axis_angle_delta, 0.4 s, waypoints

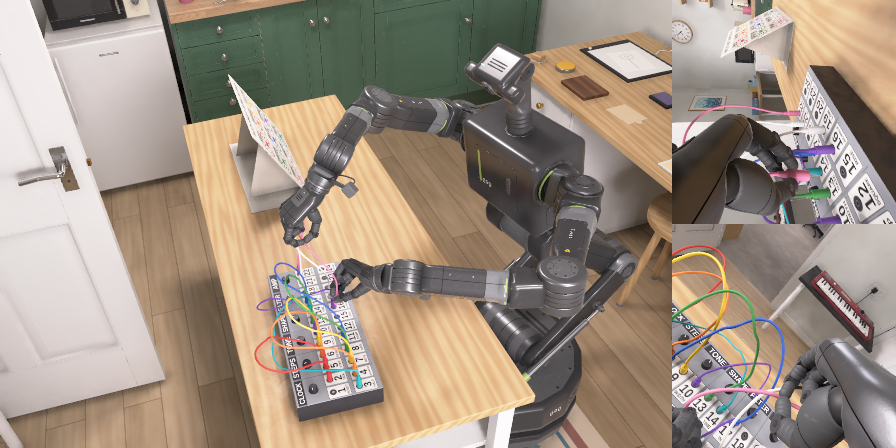R 684 7 253, -1 0 -100, 100 -1 -1, 0, tips 18 40 107, 19 52 108, 6 45 62, -10 43 56, -22 42 51. L 644 80 128, 67 -28 -69, 27 95 -13, 2, tips 15 -39 124, 24 -59 125, 5 -53 124, -10 -42 56, -22 -42 51. Base. Camera 1111 1047 1213, -34 -70 -63, -87 49 -6

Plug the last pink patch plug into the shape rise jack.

right position: 0.4 -0.2 -2.3; rotation: -0.10 -0.99 -0.14 0.6; gripper: 0.0; thumb: 0.2 2.1 -1.6; index: 0.5 -2.0 -1.6; middle: 0.0 0.0 0.0; ring: 0.0 0.0 0.0; little: 0.1 -0.1 0.0
left position: 0.4 -0.1 -2.1; rotation: -0.08 -0.93 0.36 0.4; gripper: 0.0; thumb: 0.1 -1.2 -0.4; index: -0.2 0.7 -0.3; middle: 0.0 0.3 -0.2; ring: 0.0 0.0 0.0; little: 0.1 0.1 0.1
base: 0.0 0.0 0.0
